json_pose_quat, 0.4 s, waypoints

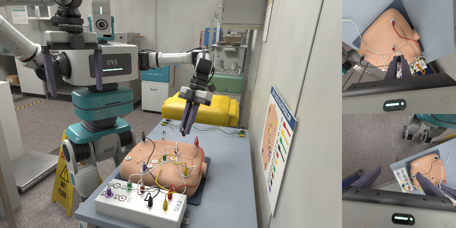R 370 -240 373, 0 0 -100, 0 100 0, 128. L 509 108 185, 2 -36 -93, 100 7 0, 14. Base. Camera 1048 -482 538, -68 65 -34, 68 73 3
{"right": {"position": [0.370, -0.240, 0.373], "rotation": [0.000, 0.001, 1.000, 0.000], "gripper": 0.128}, "left": {"position": [0.509, 0.108, 0.185], "rotation": [0.133, 0.672, 0.718, -0.125], "gripper": 0.014}, "base": [0.000, 0.000, 0.000]}

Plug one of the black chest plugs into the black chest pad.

{"left": {"position": [0.507, 0.007, 0.156], "rotation": [0.206, 0.609, 0.748, -0.165], "gripper": 0.000}}
